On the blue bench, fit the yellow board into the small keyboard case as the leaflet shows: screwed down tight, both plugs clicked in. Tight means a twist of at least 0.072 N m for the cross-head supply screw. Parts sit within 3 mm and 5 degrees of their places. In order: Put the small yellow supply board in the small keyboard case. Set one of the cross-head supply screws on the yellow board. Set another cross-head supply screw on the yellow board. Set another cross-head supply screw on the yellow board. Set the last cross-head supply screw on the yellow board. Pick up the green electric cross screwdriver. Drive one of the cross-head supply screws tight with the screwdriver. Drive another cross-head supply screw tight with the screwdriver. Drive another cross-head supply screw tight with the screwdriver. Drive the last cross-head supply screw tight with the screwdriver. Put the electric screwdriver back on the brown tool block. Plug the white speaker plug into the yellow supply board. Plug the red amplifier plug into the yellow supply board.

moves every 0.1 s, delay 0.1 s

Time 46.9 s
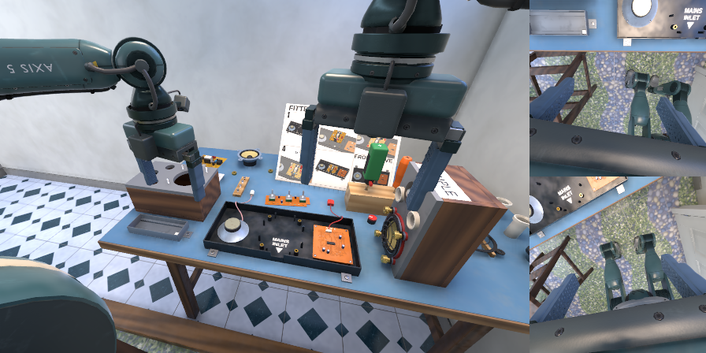C533 R527538301500600500591500459110e589496260 L456560333500600500591500459110e393506292 E525533

hold
R500497500 L500497500
R500490500e500491500 L500490500e500491500
R500482500e500482500 L500482500e500482500
R500477500e500477500 L500477500e500477500
R500477500e500478500 L500477500e500477500
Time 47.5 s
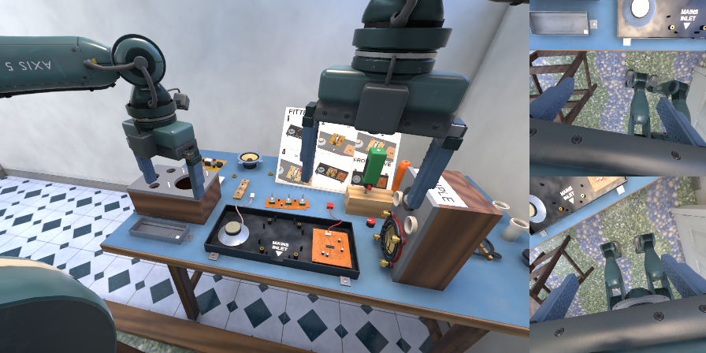C533 R527537301500600500591500459110e589497260 L456559333500600501591500459110e393507292 E525533

R500479500e500478500 L500479500e500478500
R500486500e501483500 L500486500e500483501
hold
hold
hold
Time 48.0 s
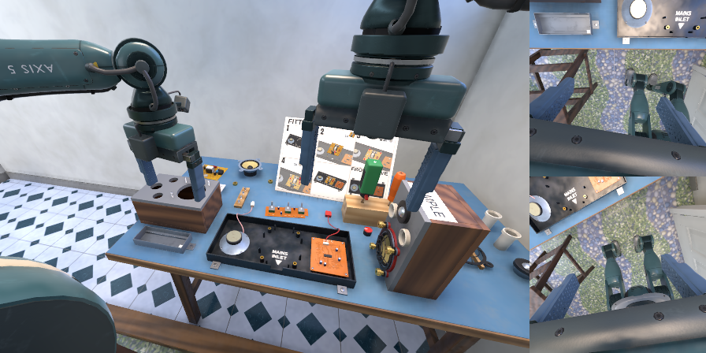C533 R527538301500600500591500459110e589496260 L456560333500600500591500459110e393506293 E525533

hold
hold
hold
L501500499500499499500
L502500498499497497500
L504500496498495495500
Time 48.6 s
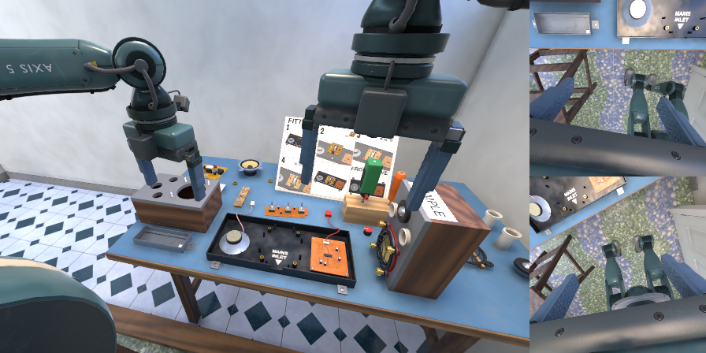C533 R527538301500600500591500459110e589496260 L457560333501600500592499460110e393507292 E525533

L507499495496493493500e497501496
L509498494495491491500e497500495
L512497493494488489500e495502494
L514496491493485487500e493506494
L517493490491483485500e492508493
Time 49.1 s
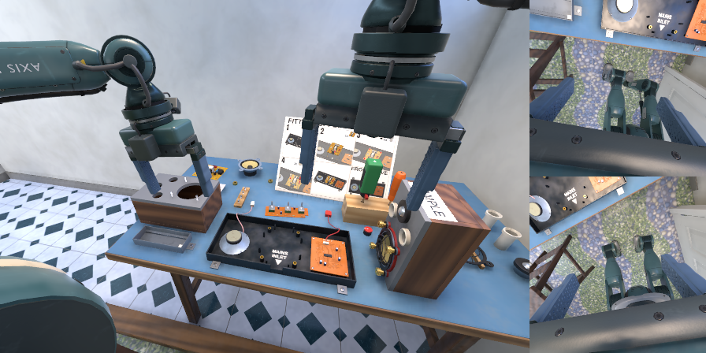C533 R527538301500600500591500459110e589496260 L461559330518598494595481477110e390508290 E525533

L519490490489482483500e491510493
L521487491486480482500e491511493
L524483491484478480500e491512493
L526478492481477478500e490515493
L526472493477476477500e490516493
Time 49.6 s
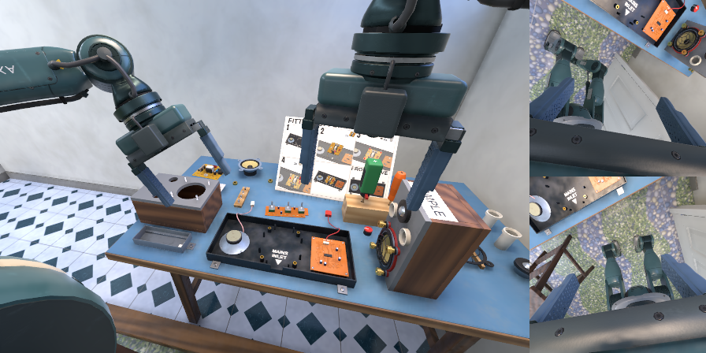C533 R527538301500600500591500459110e589496260 L472552325553584485585450519110e386513286 E525533

L525467496473476476500e491518495
L524461500470477475500e492518496
L522456503466477474500e492522497
L518452506462479474500e494522499
L514449510457481473500e495522500
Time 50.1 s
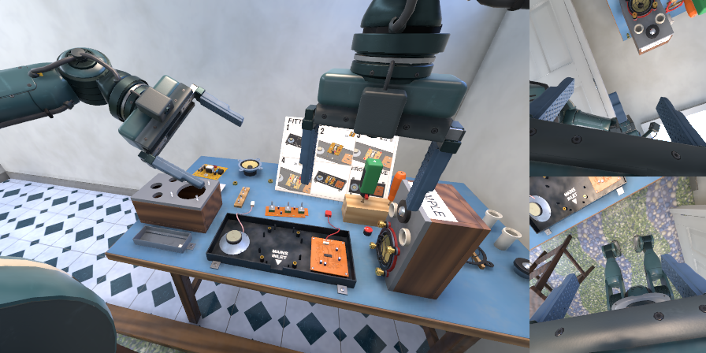C533 R527538301500600500591500459110e589496260 L485532324590540482538449577110e382522284 E525533

L509448516453484473500e497523503
L505448520450488473500e499523506
L501451525446492474500e501522509
L498456529443497474500e504521512
L497462532441501475500e506520514
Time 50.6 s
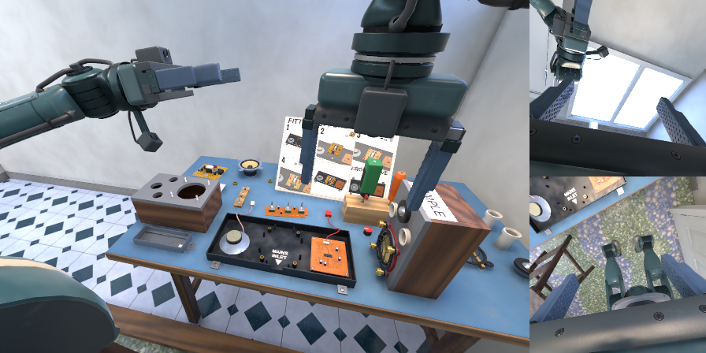C533 R527538301500600500591500459110e589496260 L488506334598481496508525596110e380534286 E525533

L499471535439506476500e508519516
Re501497500 L502479536438510477500e510515518
Re501499499 L507488536437512479500e511510519
Re500501498 L513495533439514482500e512506519
L518503529441515485500e511502519
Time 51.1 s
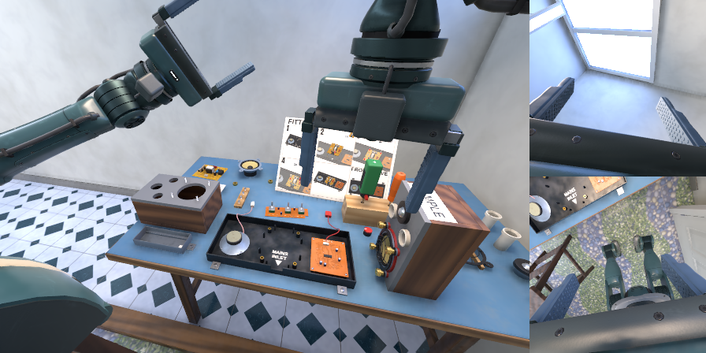C533 R527539301500600500591500459110e589496260 L488495353584452525544588519110e385543294 E525533

L520509523445514488500e511498517
Re500500500 L520514517449512492500e509494512
Re500500499 L521519511452512496500e508491510
Re500500500 L522524506452511500500e508489509
L524532501450510504500e509487509
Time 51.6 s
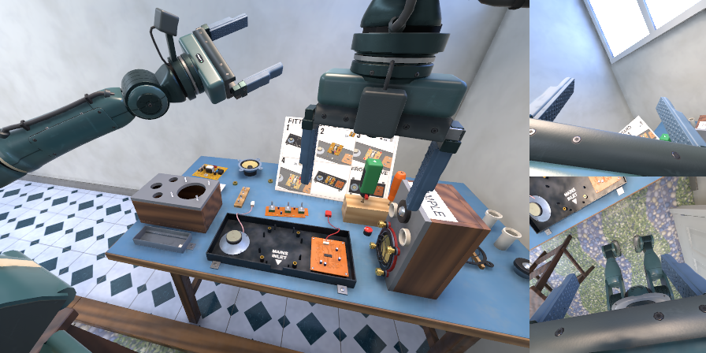C533 R527538301500600500591500459110e589495260 L499501362586472543551553433110e390541303 E525533

L525541495446509507500e511484510
L523548490443507510500e512482511
L518548487445503512500e514483512
L512545487450498513500e516482512
L506542487454493515500e514482510
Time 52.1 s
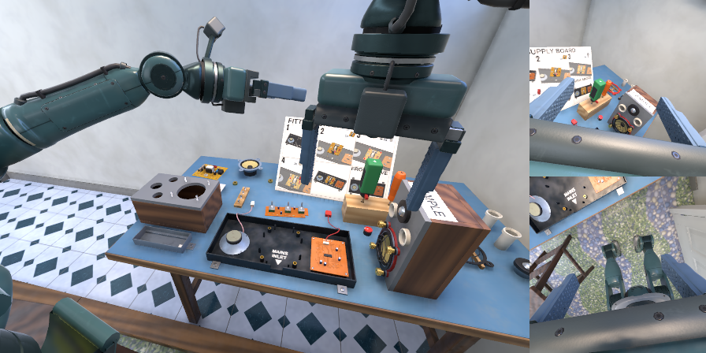C533 R527538301500600500591500459110e589496260 L511523359590526534540475412110e396533308 E525533

L500537488459489516500e514483509
L495533489463486516500e514483508
L491530490467484517500e513482506
L487526490470482517500e513483505
L484521491474480517500e512482503
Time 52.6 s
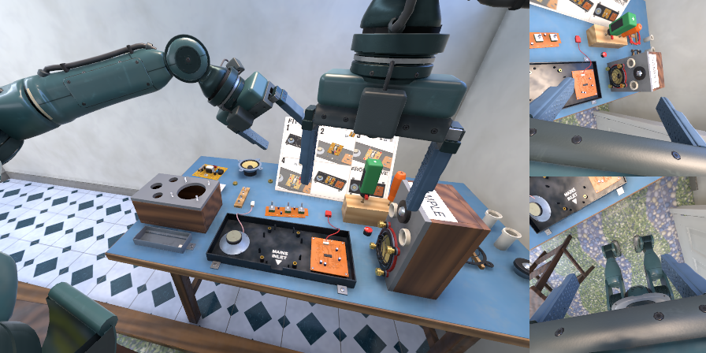C533 R527538301500600500591500459110e589495260 L510542352571568519568441456110e403524313 E525533

L482517492477479517500e511482502
L480514492480479517500e511482501
L479511492482479517500e510485501
L479507493485479516500e510484500
L479504494488479515500e509484499
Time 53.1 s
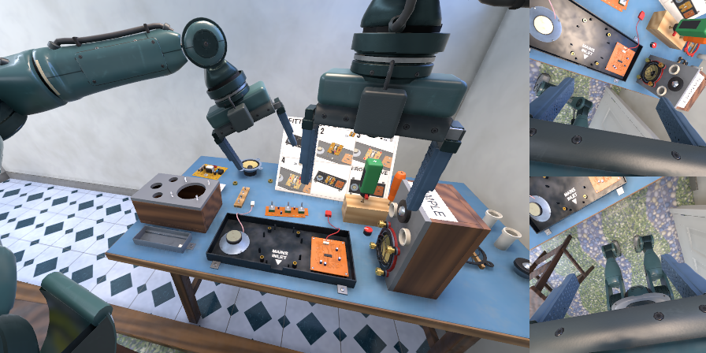C533 R527538301500600500591500459110e589495260 L500549348541591509591458509110e409515314 E525533

L479502495490480514500e508486498
L480501495492481514500e507488498
L482499495494483513500e507488498
L484497496495484511500e506489498
L485497496496486510500e505491498
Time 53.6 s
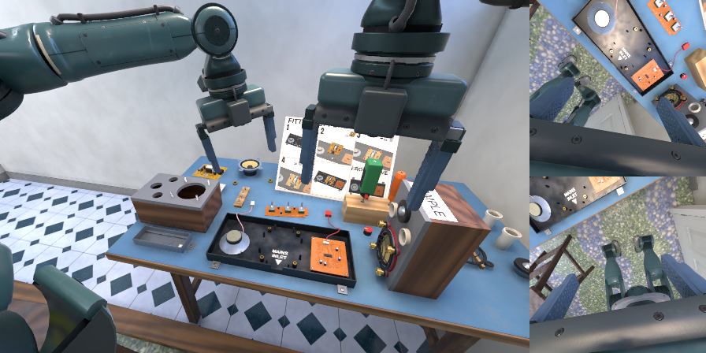C533 R527538301500600500591500459110e589495260 L489550345515599503588485545110e413508313 E525533

L486497497497488509500e504492498
L489497497498490507500e503493498
L492497498499492505500
L494498498499494504500
L496499499499496503500
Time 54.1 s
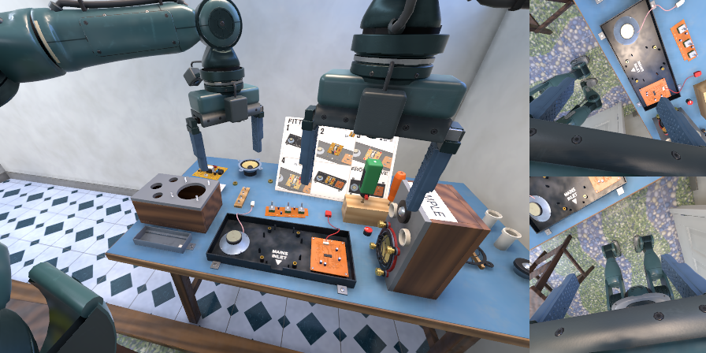C533 R527538301500600500591500459110e589496260 L483549343502600501579498562110e415504312 E525533

L498499500
hold
hold
hold
B501502497
B503506489
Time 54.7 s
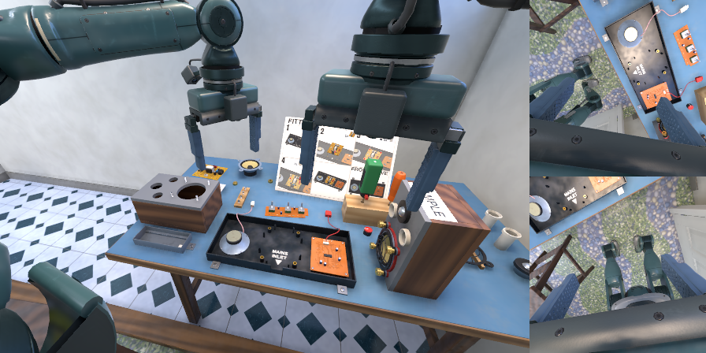C533 R527538301500600500591500459110e589496260 L483548343500600500577500564110e415504312 E525533

B506512477
B510519464
B513525453
B516530445
B518532439
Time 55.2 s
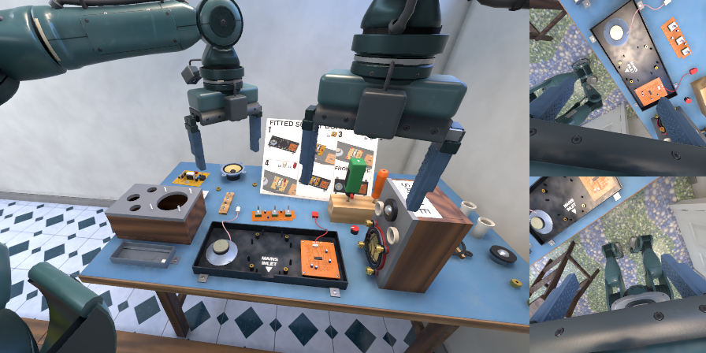C533 R527538301500600500591500459110e589496260 L483548343500600500577500564110e415504309 E525533

B519534436
B519534435
B518533437
B517530442
B515527449
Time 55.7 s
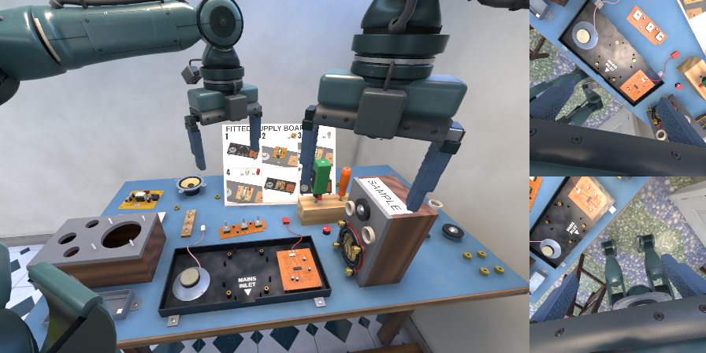C533 R527538301500600500591500459110e589496260 L483548343500600500577500564110e415503308 E525533

B512522458
L500500499 B508517469
B505510482
hold
hold
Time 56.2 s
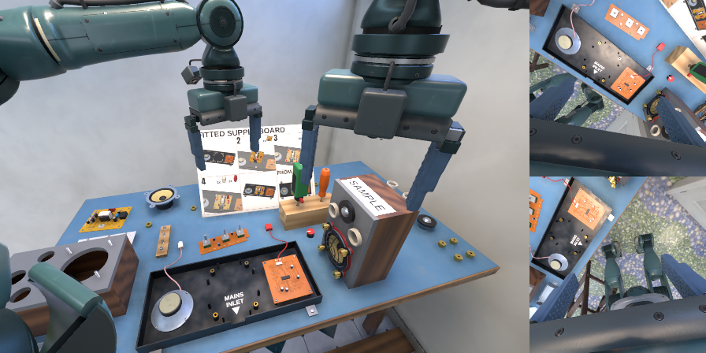C533 R527538301500600500591500459110e589496260 L483548343500600500577500564110e415504311 E525533

hold
hold
hold
hold
hold
E504503
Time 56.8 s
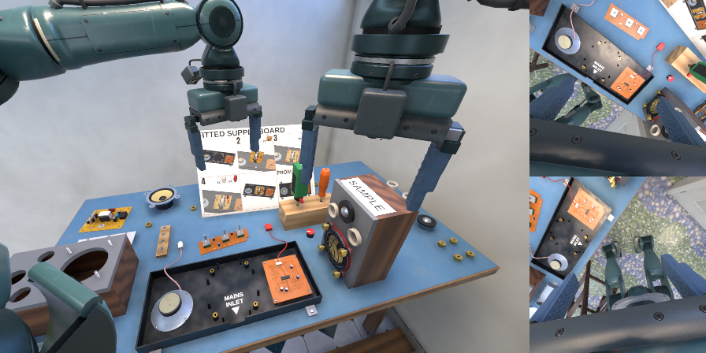C533 R527538301500600500591500459110e589496260 L483548343500600500577500564110e415504312 E525533

E521517
E544535
E560547
E555543
hold
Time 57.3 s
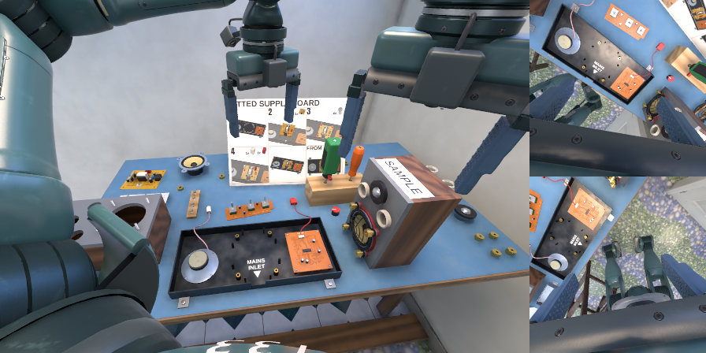C541 R540535297500600500583500444110e593492246 L503545346500600500587500549110e431500327 E535541

hold
hold
hold
hold
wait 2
R509509492 L489507508501502500460
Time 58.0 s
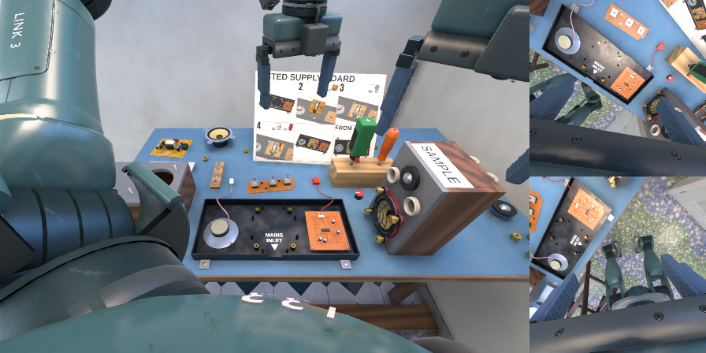C545 R546533294500600500578500437110e595491238 L514543346500600500591500542110e440499333 E540545

R519518484 L477515516502503501460
R528526477 L466521522503504502460
R531529474 L461524526504506502460
R533531473e529517468 L459526529505506502460e467524496
R532530473e526517467 L458526529505506502462e468524493
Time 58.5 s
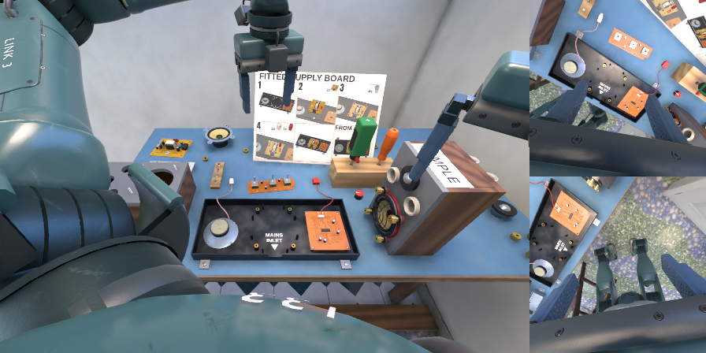C545 R558545284500600500578500437110e606496230 L498553356498600505594500535072e430507333 E540545

R527525477e521516471 L459525528505506501500e470525492
R520519483e515513479 L459525528504506501500
R511510491 L458526529504506502500
L458526529505506502500
L459526529505505501500
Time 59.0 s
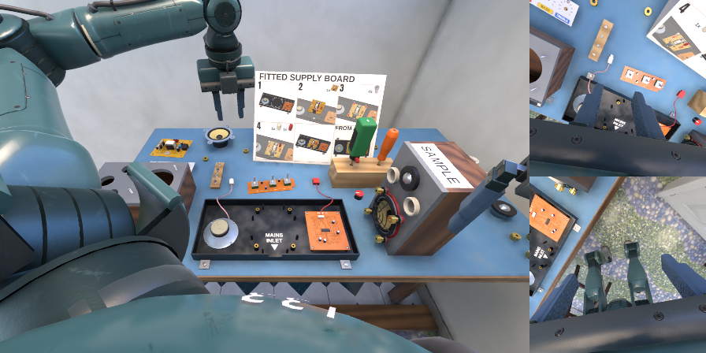C545 R569555276500600500578500437110e616504217 L476567371497599513597500524039e414520329 E540545

L459526529505505501500
L459526529505506501500
L459525529505506501500
L459525529505506501500
L459525529505506501500
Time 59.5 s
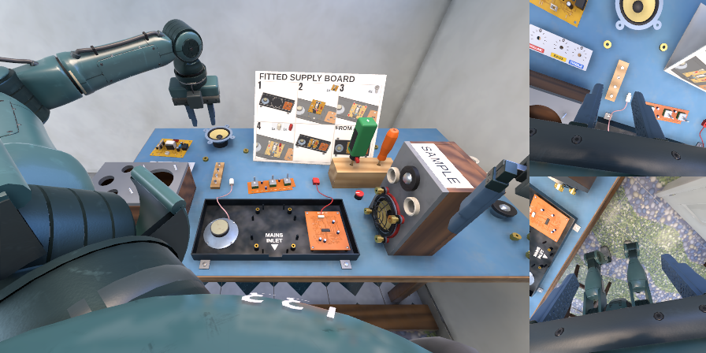C545 R569555276500600500578500437110e616504217 L454581387497597522599500514039e404534322 E540545

L459526529505506501500
L459526529505506500500
L460526529505506500500
L460525529505505500500
L460525529505506500500
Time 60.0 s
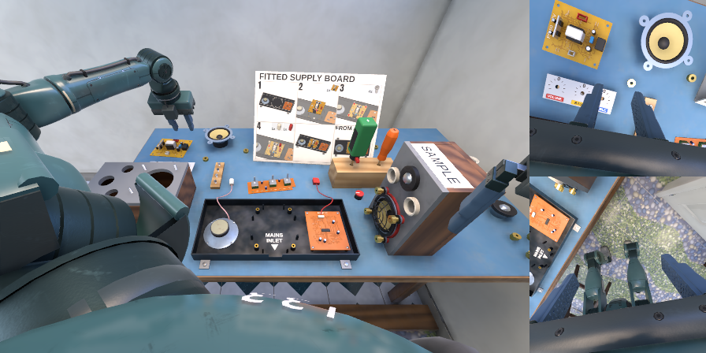C545 R569555276500600500578500437110e616504217 L432594402499595531600500503039e400539317 E540545

L460525529505506500500
L461525528505506500500
L463524528505505499500
Re500500500 L470519523504504499500e516498516
L478514518504503500500e515502513
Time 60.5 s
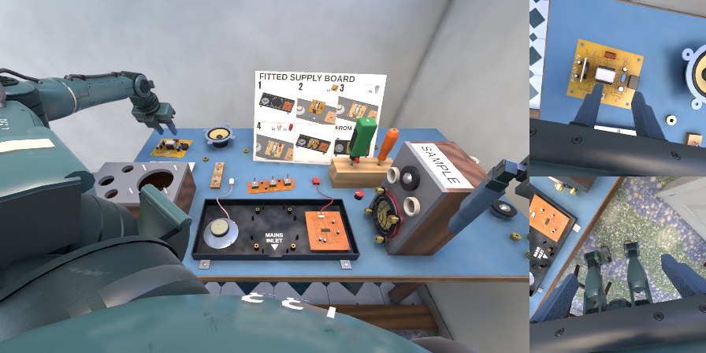C545 R569555276500600500578500437110e616504217 L411608416503592538600500493039e404536322 E540545

L489509510e509503508
Le504501503
hold
hold
L501511502
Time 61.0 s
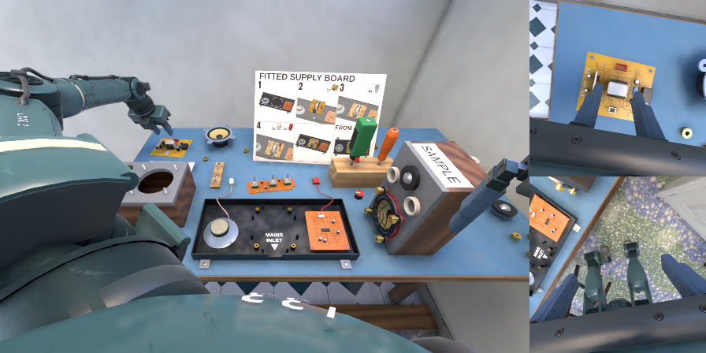C545 R569554276500600500578500437110e616503217 L407610419503591541600500491039e408537326 E540545

L502522504
L503526504
L502522503
L501519501
L500516500
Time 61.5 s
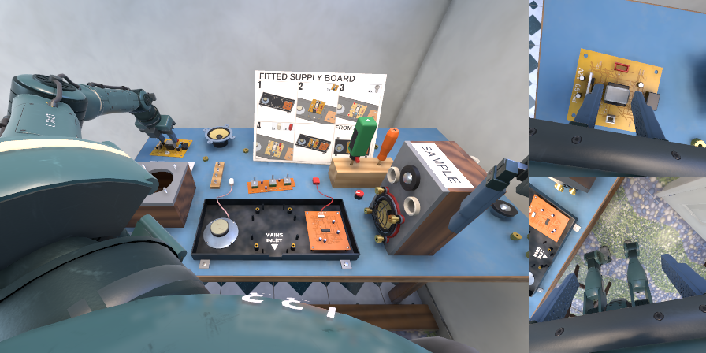C545 R569554276500600500578500437110e616503217 L407620421503591541600500491039e413540330 E540545

L500510500
hold
hold
L500500500500500500461
hold
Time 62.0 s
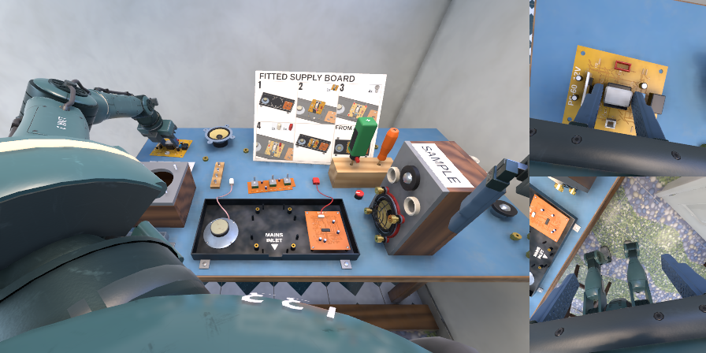C545 R569554276500600500578500437110e616503217 L408624421503591541600500491039e415542331 E540545

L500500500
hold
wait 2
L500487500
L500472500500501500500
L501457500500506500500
